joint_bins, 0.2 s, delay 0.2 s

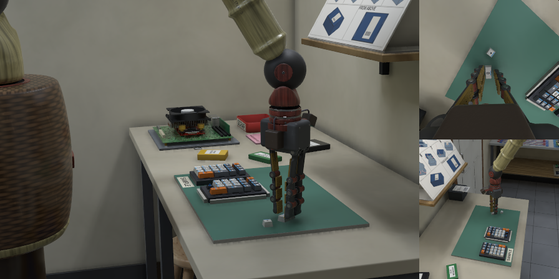R joints 26 46 31 73 0 31 121, 608 -276 39, 0 0 -100, -55 84 0, 24. Torso joints 373. Base. Camera 130 -1502 483, 25 94 -23, 96 -26 -3

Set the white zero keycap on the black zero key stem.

128 128 128 128 128 128 128 46 128 128 128 128
